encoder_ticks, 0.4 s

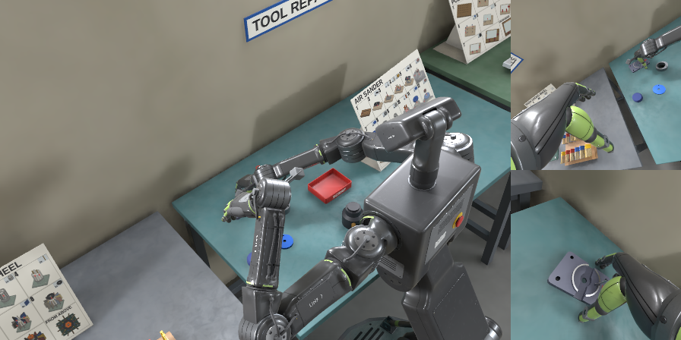R joints 75 -9 -99 44 -135 61 -103, 630 68 873, 2 -1 -100, 99 -13 2, 96, tips 15 -12 123, 24 105 125, 7 105 125, -10 40 66, -21 39 60. L joints 103 88 -46 131 103 -106 44, 291 342 1248, 0 0 -100, -100 0 0, 96, tips 15 12 123, 21 -106 124, 4 -106 125, -13 -107 122, -28 -104 102. Torso joints 472. Base. Camera -383 888 2266, 55 -47 -69, -72 -69 -10
2900,1948,923,2546,515,2745,877,96,15,-12,123,24,105,125,7,105,125,-10,40,66,-21,39,60,3217,3050,1526,3535,3216,848,2549,96,15,12,123,21,-106,124,4,-106,125,-13,-107,122,-28,-104,102,472,0,0,2048

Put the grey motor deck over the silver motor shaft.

2902,1946,924,2544,516,2751,880,83,15,-2,124,24,98,126,7,99,125,-10,41,65,-21,39,60,3217,3049,1526,3535,3216,847,2550,96,15,12,123,21,-106,124,4,-106,125,-13,-107,122,-28,-104,102,472,0,0,2048
